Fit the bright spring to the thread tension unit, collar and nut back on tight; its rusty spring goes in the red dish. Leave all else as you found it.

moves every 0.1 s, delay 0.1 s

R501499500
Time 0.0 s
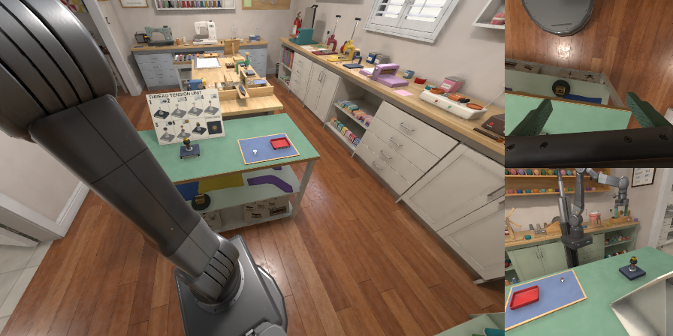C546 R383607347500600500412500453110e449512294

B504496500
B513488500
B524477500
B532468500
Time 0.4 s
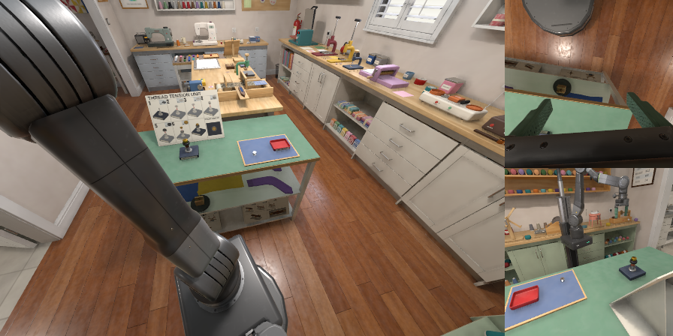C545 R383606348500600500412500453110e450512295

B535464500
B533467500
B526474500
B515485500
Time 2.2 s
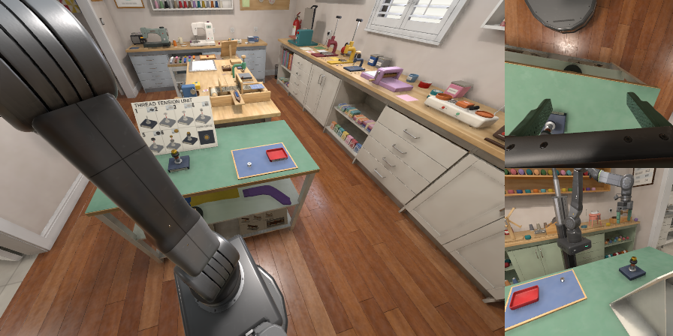C546 R386611360500600500413500451110e445514301

R514516550500498500500
R514516550501498500500
R514516550501498500500
R515516550501498500500
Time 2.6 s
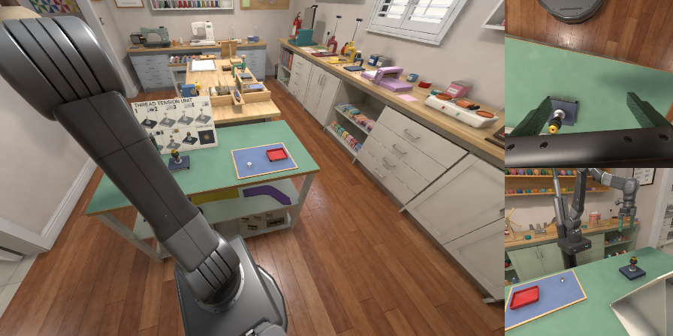C546 R392618382500600499414500449110e439519314

R515516550501498500500
R514516549501498500500
R514516548500498500500
R513515545
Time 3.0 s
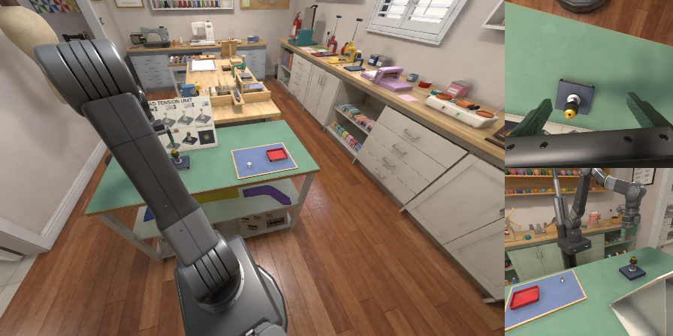C546 R398626403500600499416500446110e436527329

R512513540501498500500
R509509528
R505505517
R502501507
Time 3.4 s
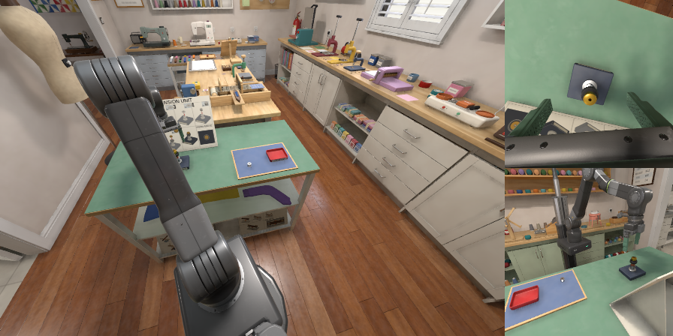C546 R402630416500600500417500444110e434534338

R501500502
hold
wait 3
R501498498
hold
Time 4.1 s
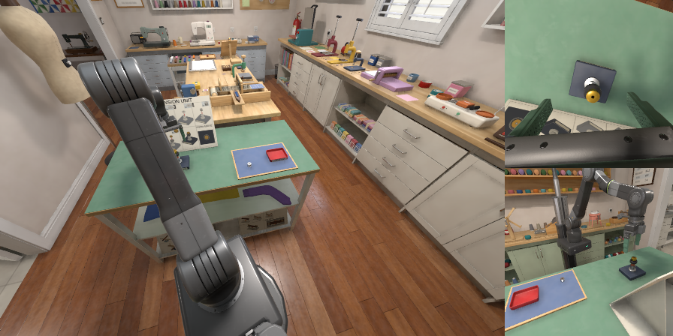C546 R402630417500600500417500445110e434534339

hold
hold
R498505501500499501460
R495512504500499501460
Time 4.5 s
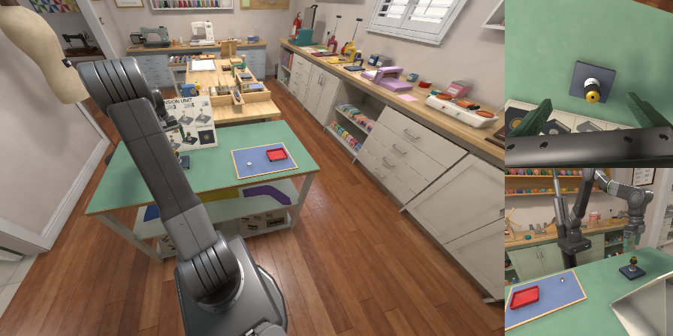C546 R401631417500600500417500444110e434534339

R492520506500498500460
R492524506
R494524504500499500460
R498522502500499500472
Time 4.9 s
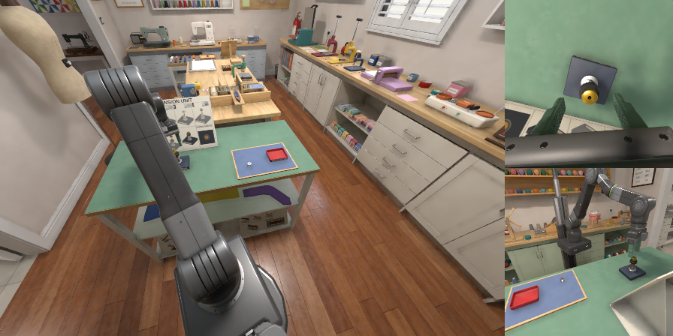C546 R398640420500600499418500442051e431540344

R499518501
R500512499
R501506499
hold
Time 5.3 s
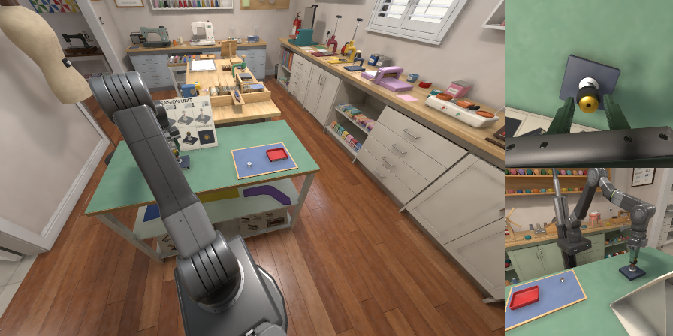C546 R398646420500600500419500442042e429542346

hold
hold
R500499499501500500470
hold
hold
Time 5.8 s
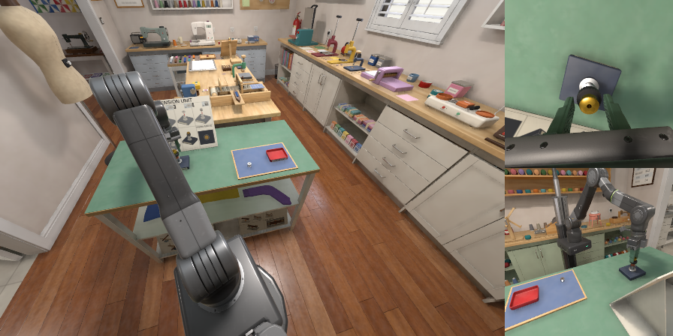C546 R398647420500600500419500442042e429542345

hold
hold
hold
hold
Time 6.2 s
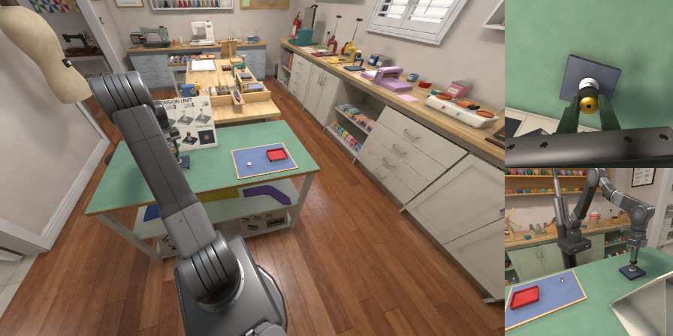C546 R398647420500600500419500442026e429542345

hold
R501499499500488501500
R500499499500466501500
R500499499500451500500
R500499499500446500500
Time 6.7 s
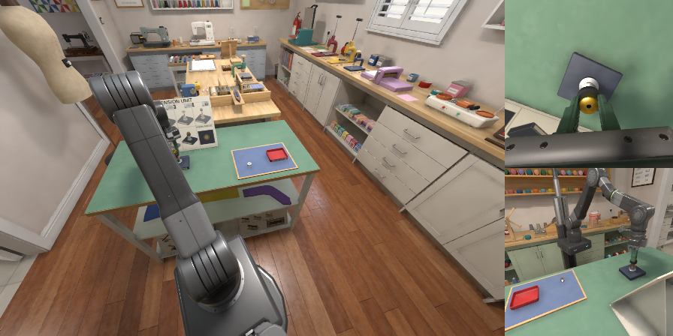C546 R398646420500600500442500419025e429542345

R500499499500445500500
R500499499500444500500
R500499499500444500500
R500499499500445500500
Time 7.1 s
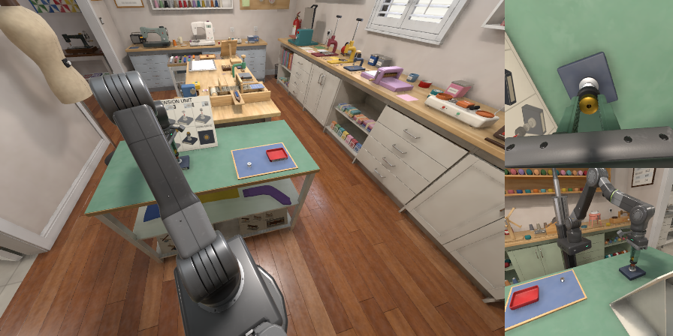C546 R398646420499600500520500402025e429542345

R500499499500445500500
R500499499500445500500
R500499499500445500500
R500499499500445500500
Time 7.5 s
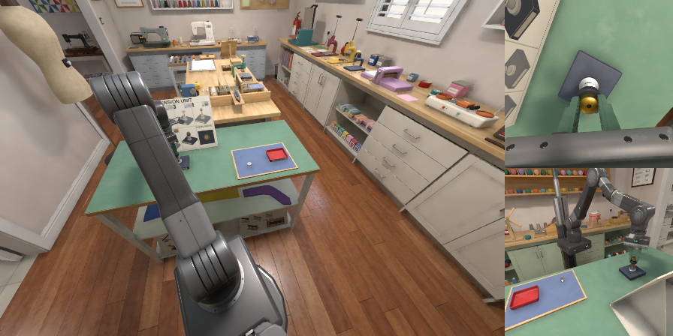C546 R398646420500600500585500447025e429542346

R501499499500445500500
R501499498500445500500
R501499498500457500500
R501499498500478500500
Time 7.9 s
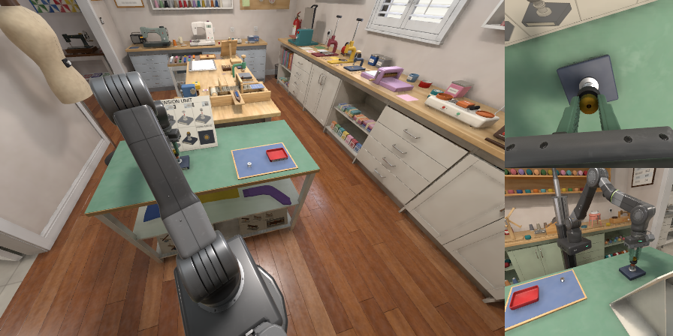C546 R398646420500600499597500524025e429542346

hold
hold
R501499499500501500510
R501499499500501500508
hold
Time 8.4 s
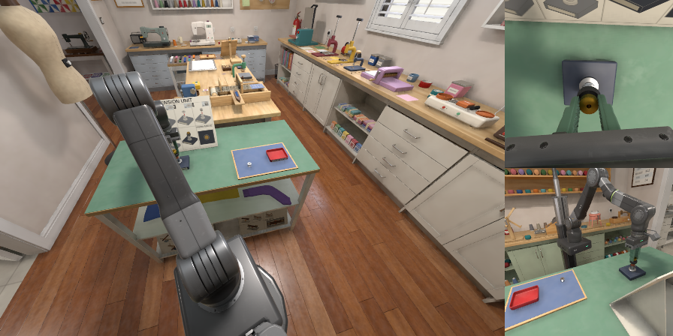C546 R398646420500600499594500535025e429542346

hold
R500499499500504500500
R500499499500523500500
R500499499500543500500
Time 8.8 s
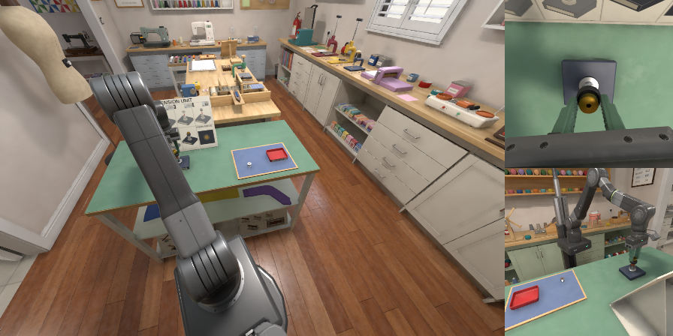C546 R398646420500600499596500529033e429542346

R501499499500553500500
R501499499500555500500
R501500499500555500500
R501500500500555500500
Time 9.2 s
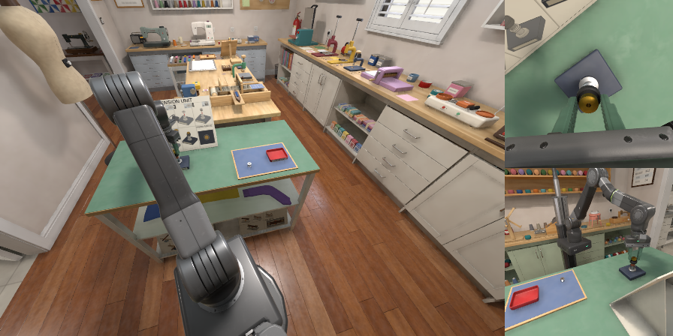C546 R398646420500600499588500453033e429542346

R500499500500555499500
R500499499500555499500
R500499499500555500500
R501499499500556500500
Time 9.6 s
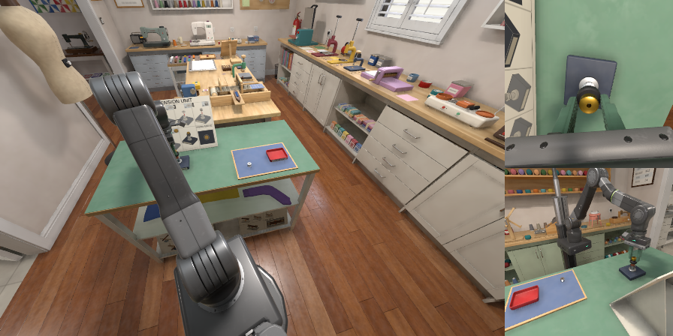C546 R398646420500600500526500403033e429542346

R501499499500556500500
R501499499500555500500
R500499499500555500500
R500499500500555500500
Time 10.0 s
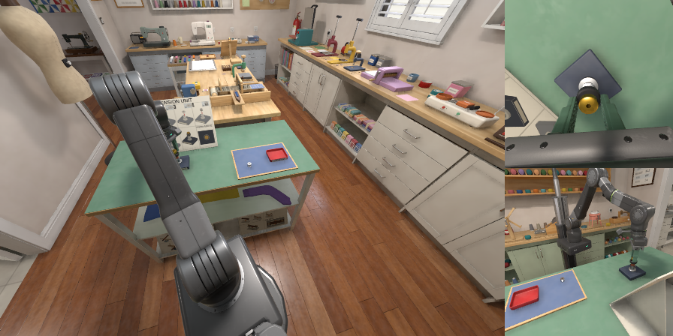C546 R398646420500600500447500415033e429542345

R500499500500555500500
R501500499500555500500
R501500499500555500500
R501499499500555500500
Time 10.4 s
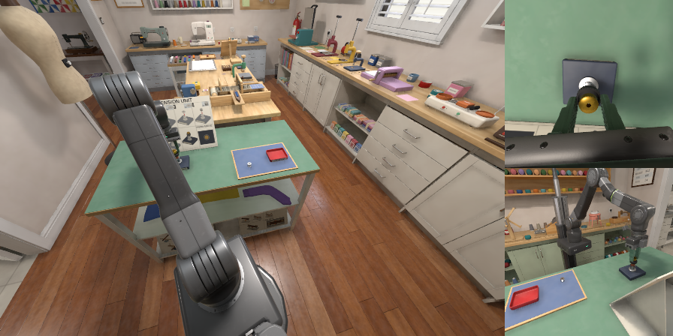C546 R398646420500600500402500482033e429542345

R501499499500555500500
R501499499500555500500
R500499499501555500500
R500499499501555500500
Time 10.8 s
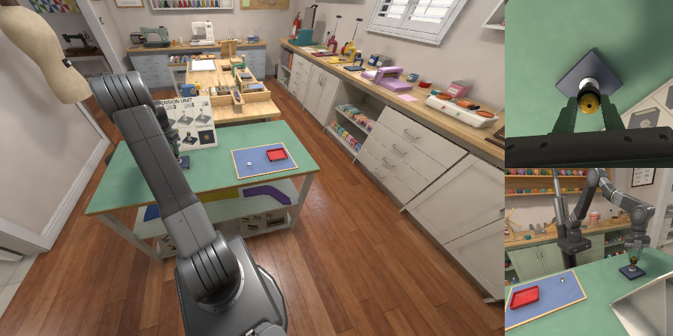C546 R398646420500600500419500559033e429542345

R500499499500555500500
R501499500500556500500
R501500500500556500500
R501499499500555500500
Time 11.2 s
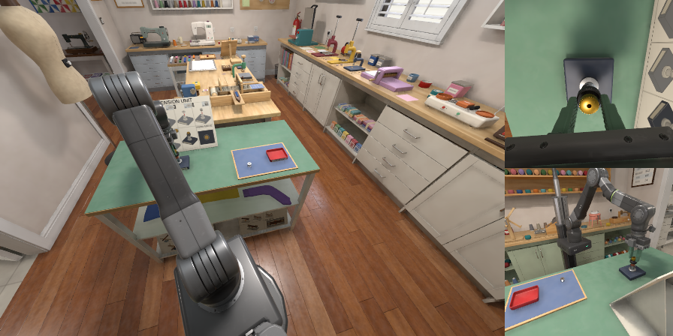C546 R398646420501600500489500599033e429542346

R501499499500555500500
R500499499501551500500
R500499499501532500500
R500499499500512500500
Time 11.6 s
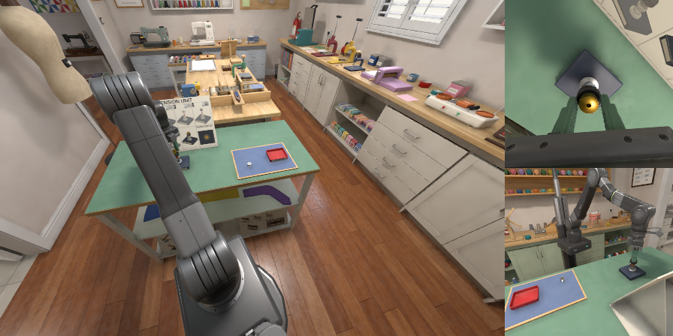C546 R398646420501600500560500580033e429542345

hold
R501500499500500500488
hold
hold
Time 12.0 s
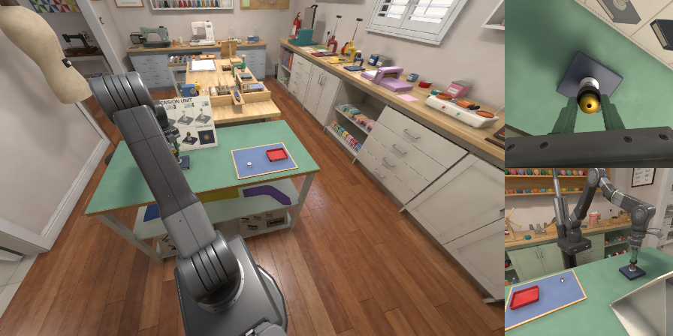C546 R398646420501600500564500577033e429542346

hold
hold
hold
R500499499500496500500
R500499499500477500500
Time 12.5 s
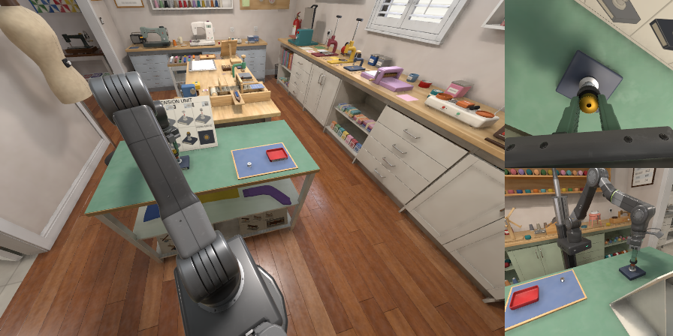C546 R398646420501600500564500577026e429542345

R500499499500456501500
R500499499500447501500
R500499499500445500500
R500499499500445500500
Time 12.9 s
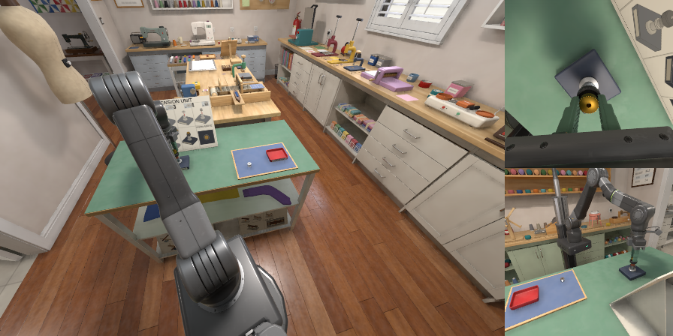C546 R398646420500600500506500600026e429542345

R500499499500445500500
R500499499500445500500
R500499499500444500500
R500499499500444500500
